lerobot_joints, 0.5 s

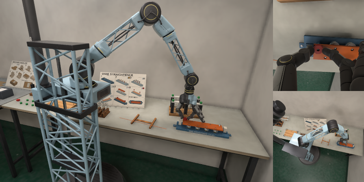R joints 55 47 -9 102 13 32 8, 372 -596 79, 0 0 -100, 15 -99 0, 20, tips 0 -23 175, 30 114 166, 0 20 177, -30 113 167. Torso joints 575. Base. Camera -694 -687 653, 85 38 -36, 41 -91 2
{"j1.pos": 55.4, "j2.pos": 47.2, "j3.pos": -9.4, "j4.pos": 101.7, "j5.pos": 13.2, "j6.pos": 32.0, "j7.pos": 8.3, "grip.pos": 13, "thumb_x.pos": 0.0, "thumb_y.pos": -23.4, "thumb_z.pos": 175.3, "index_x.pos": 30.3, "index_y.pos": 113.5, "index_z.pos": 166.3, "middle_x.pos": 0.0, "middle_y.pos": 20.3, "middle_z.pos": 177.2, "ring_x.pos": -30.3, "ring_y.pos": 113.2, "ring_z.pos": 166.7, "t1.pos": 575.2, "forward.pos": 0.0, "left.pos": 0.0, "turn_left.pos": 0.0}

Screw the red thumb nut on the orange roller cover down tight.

{"j1.pos": 45.0, "j2.pos": 49.6, "j3.pos": -23.3, "j4.pos": 101.6, "j5.pos": 31.7, "j6.pos": 35.0, "j7.pos": 54.7, "grip.pos": 0, "thumb_x.pos": 0.0, "thumb_y.pos": -17.2, "thumb_z.pos": 173.8, "index_x.pos": 30.3, "index_y.pos": 113.9, "index_z.pos": 165.8, "middle_x.pos": 0.0, "middle_y.pos": 12.4, "middle_z.pos": 175.2, "ring_x.pos": -30.3, "ring_y.pos": 113.7, "ring_z.pos": 165.7, "t1.pos": 576.4, "forward.pos": 0.0, "left.pos": 0.0, "turn_left.pos": 0.0}
